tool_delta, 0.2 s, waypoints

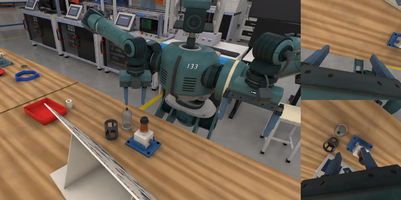R -38 388 625, 0 100 0, 99 0 14, 52. L 278 316 423, 0 100 0, -83 0 56, 110. Base. Camera 560, 3 52 85, 100 -6 0

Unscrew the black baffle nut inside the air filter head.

R465519500500499601497 L500500500 B500500500
